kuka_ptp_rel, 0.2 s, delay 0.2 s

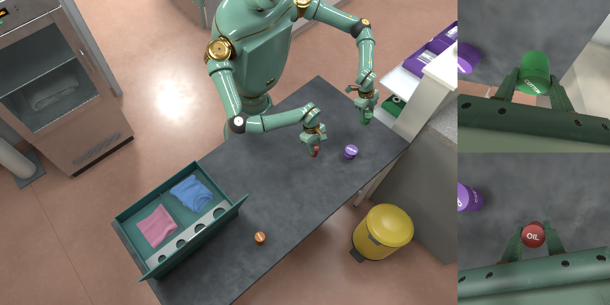R joints 70 25 -71 90 80 -104 -88, 572 -112 93, 35 0 -94, 1 -100 1, 33. L joints 79 35 -81 86 86 -89 -101, 603 196 101, 35 0 -94, 0 100 0, 48. Torso joints 335. Base. Camera 981 -819 1398, -43 27 -86, 63 78 -8

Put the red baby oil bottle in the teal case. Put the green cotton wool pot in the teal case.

R: PTP_REL {A1 0.95, A2 1.00, A3 -0.66, A4 4.62, A5 2.72, A6 -3.23, A7 4.85}
R: GRIP(23.1)
L: PTP_REL {A1 1.46, A2 -0.88, A3 -1.47, A4 5.34, A5 1.46, A6 -3.51, A7 7.42}
L: GRIP(38.7)
